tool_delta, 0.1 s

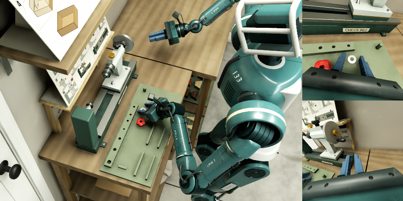R 47 1160 1219, -96 26 -12, -13 0 99, 12. L 17 1298 910, -60 64 47, 62 0 78, 40. Base. Camera 1324, 3 80 59, 100 -4 0

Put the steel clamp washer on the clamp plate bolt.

L500500500500500500480 B500500500
